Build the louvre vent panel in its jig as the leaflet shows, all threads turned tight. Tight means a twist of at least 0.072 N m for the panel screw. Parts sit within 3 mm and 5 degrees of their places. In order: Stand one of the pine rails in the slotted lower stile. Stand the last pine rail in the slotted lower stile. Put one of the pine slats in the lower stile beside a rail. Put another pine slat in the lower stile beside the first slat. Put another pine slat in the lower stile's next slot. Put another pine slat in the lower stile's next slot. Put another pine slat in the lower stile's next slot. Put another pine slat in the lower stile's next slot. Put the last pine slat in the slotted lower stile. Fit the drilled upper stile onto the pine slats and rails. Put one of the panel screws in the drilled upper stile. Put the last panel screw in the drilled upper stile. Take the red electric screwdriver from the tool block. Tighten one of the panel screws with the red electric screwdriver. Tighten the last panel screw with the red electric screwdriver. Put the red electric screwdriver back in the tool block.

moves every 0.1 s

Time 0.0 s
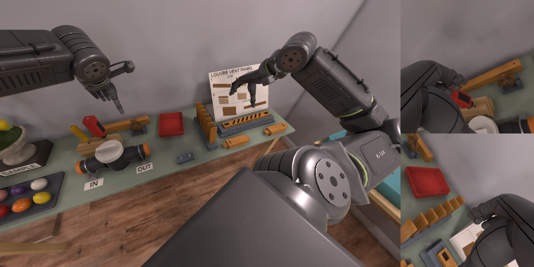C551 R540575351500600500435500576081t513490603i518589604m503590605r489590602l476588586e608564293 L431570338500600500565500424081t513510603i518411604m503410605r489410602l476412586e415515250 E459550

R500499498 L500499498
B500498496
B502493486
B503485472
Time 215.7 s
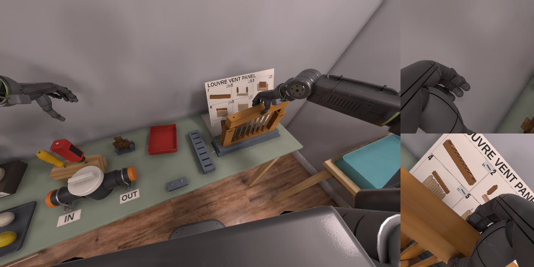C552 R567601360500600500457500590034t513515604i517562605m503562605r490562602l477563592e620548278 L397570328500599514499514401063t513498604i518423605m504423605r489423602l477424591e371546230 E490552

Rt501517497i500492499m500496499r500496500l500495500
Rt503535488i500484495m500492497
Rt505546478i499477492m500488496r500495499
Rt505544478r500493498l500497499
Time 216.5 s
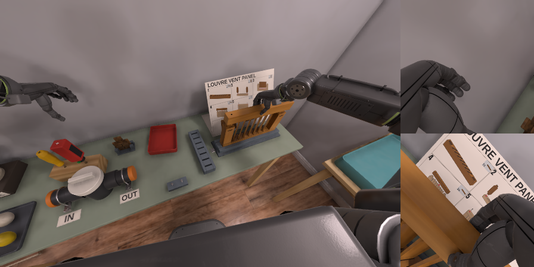C552 R567601360500600500457500590029t515519604i515561605m503560605r489559602l477557591e620548278 L397570328500599514499514401063t513498604i518423605m504423605r489423602l477424591e371546230 E490552

hold
hold
hold
R500499499
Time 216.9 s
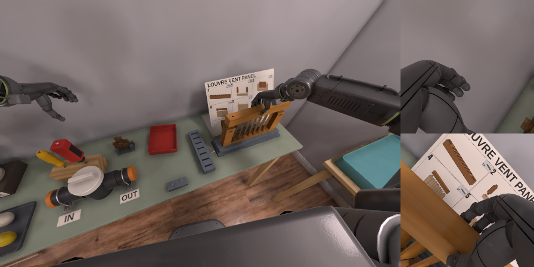C552 R567601360500600500457500590030t515517604i526559605m504559605r489559602l477558592e620548278 L397570328500599514499514401063t513498604i518423605m504423605r489423602l477424591e371546230 E490552

Rt504545477m500488496
hold
Rt503545477
Rt502545476
hold
Rt501545476
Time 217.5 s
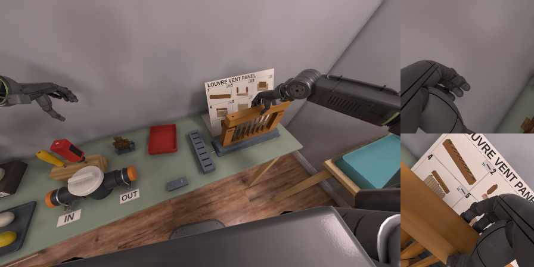C552 R567601360500600500457500590030t515517604i526559605m504559605r489559602l477558592e620548278 L397570328500599514499514401063t513498604i518423605m504423605r489423602l477424591e371546230 E490552

hold
hold
hold
hold
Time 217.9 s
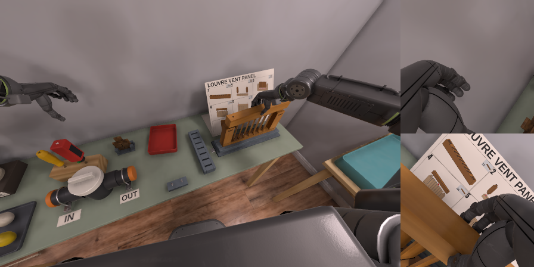C552 R567601360500600500457500590030t514517604i526559605m504559605r489559602l477559592e620548278 L397570328500599514499514401063t513498604i518423605m504423605r489423602l477424591e371546230 E490552

hold
hold
R500497499
R500494499500501500500
R500493499500503499500
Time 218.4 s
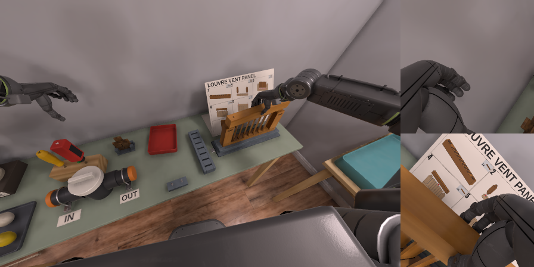C552 R567601360500600500458500591030t513517604i527559605m504559605r489559602l477559592e620548278 L397570328500599514499514401063t513498604i518423605m504423605r489423602l477424591e371546230 E490552

R499494499500506499500
hold
R499497499501504499500t508545477
Rt509545477
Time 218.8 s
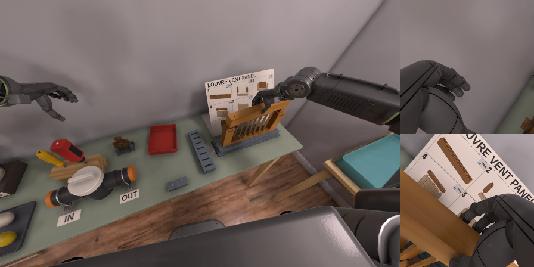C552 R566600360501600500462500593029t511516604i527558605m504559605r489560602l477560592e620548278 L397570328500599514499514401063t513498604i518423605m504423605r489423602l477424591e371546230 E490552

Rt509545477
R500498499500500500500
hold
Rt505545476r500495499
